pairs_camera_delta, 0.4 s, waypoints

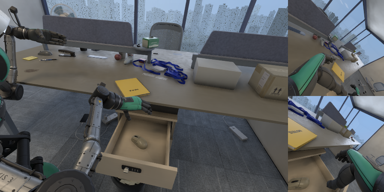R -27 83 672, 25 69 68, 89 -44 12, 78, tips 15 0 124, 21 93 126, 4 94 125, -12 94 122, -28 96 107. L -477 -310 760, 86 41 -32, -46 33 -82, 96, tips 15 12 123, 21 -106 124, 4 -106 125, -13 -107 122, -28 -104 102. Camera 1179, 6 -85 -53

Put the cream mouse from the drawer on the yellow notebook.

R: position x=-18 y=+96 z=+108 rotation rx=-23.3 ry=-8.7 rz=-8.2 grip=+1 thumb thumb_x=+0 thumb_y=+0 thumb_z=+0 index index_x=+0 index_y=+0 index_z=+0 middle middle_x=+0 middle_y=+0 middle_z=+0 ring ring_x=+0 ring_y=+0 ring_z=+0 little little_x=+0 little_y=+0 little_z=-1 | L: position x=+0 y=+0 z=+0
